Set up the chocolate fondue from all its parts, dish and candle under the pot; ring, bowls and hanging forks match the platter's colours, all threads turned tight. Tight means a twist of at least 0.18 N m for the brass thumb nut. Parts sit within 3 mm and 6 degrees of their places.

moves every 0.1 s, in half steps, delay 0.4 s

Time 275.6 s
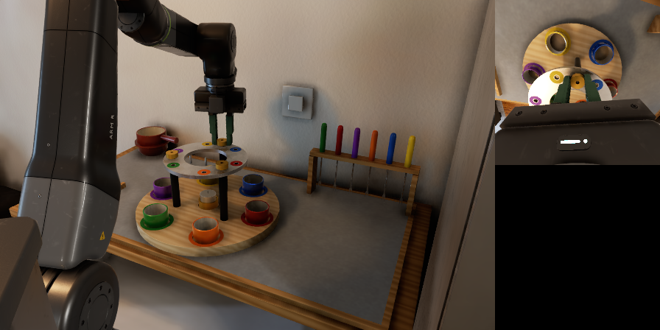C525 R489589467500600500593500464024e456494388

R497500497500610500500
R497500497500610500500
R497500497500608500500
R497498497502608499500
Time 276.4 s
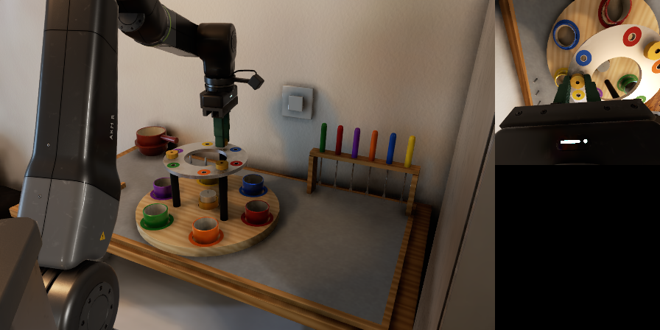C525 R489590467500600500453500412024e456494388

R499498498502564499500
hold
hold
hold
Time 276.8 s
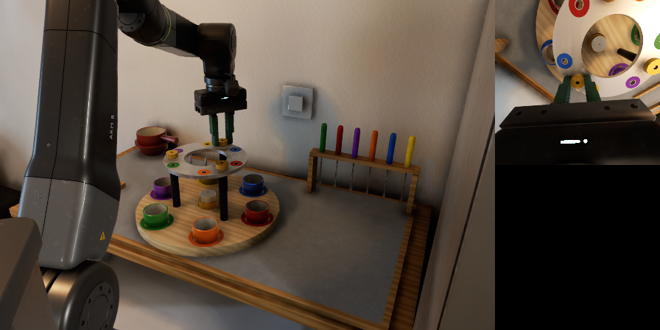C525 R489590467500600500403500476024e456494388

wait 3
R500498500
hold
hold
R500498500502500499510
R500498500502500499509
hold
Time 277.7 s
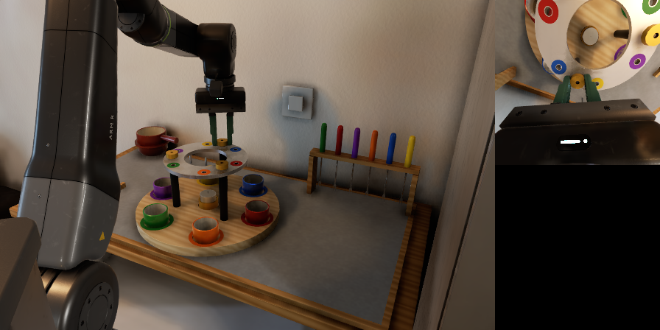C525 R489590467500600500400500494024e456494388

hold
R499498498500476500500
R499498496500430500500
R499500496500398500500
R499498496500390500500
R499498498500388500500
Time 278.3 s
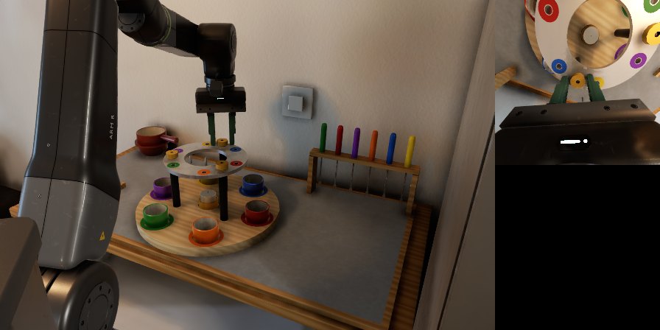C525 R489590467500600500400500491033e456494388

R497498499500388500500
R497498499500390500500
R499498496500390500500
R499498496500388500500
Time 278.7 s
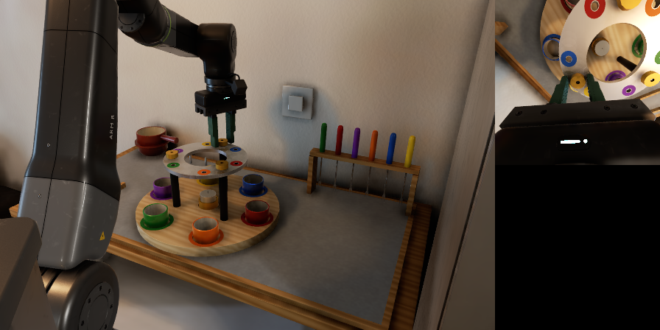C525 R489590467500600500433500425033e456494388

R499498498500388500500
R499498498500390500500
R499498496500390500500
R499498496500388500500
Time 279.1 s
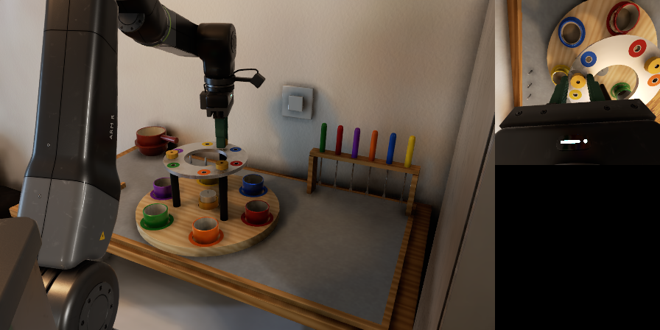C525 R489590467500600500513500401033e456494388

R499498498500388500500
R499500498500388500500
R499498496500390500500
R499498496500390500500
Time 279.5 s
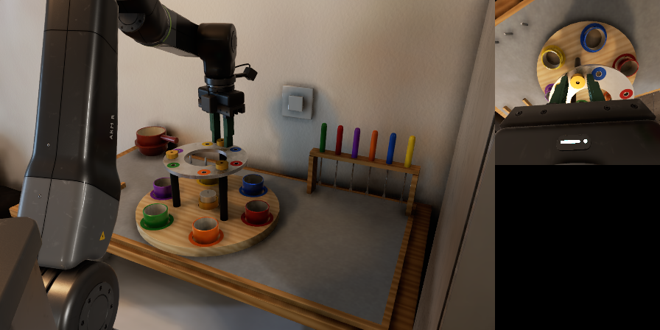C525 R489590467500600500577500436033e456494388

R499498498502388499500
R499498498502388499500
R499498496499390498500
R499498496499390498500
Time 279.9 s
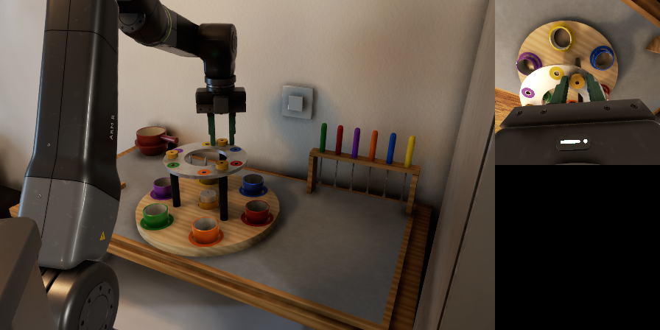C525 R489590467500600500596501527033e456494388

R499498498500388500500
R499498498500414500500
R499498498500460500500
hold
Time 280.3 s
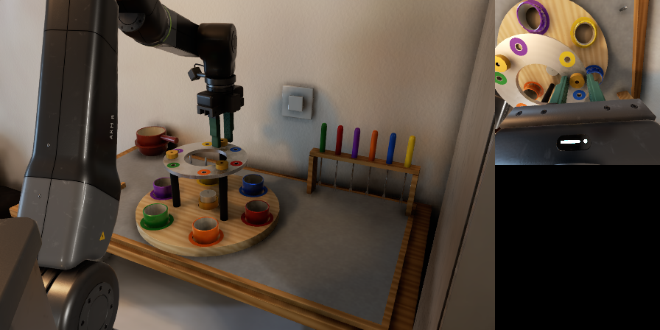C525 R489590467500600500552500585033e456494388

hold
R499498496500500500483
hold
hold
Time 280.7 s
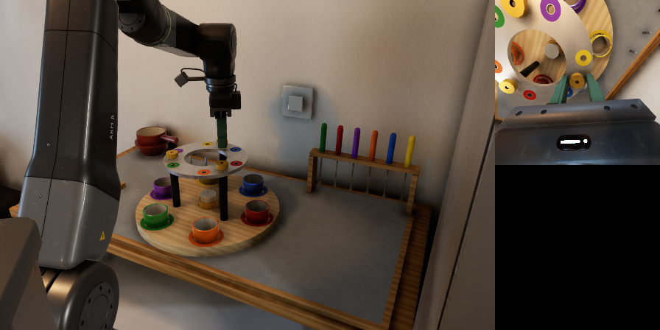C525 R489590467500600500494500600033e456494388

hold
hold
hold
R497498499502508499500
R497498499502548499500
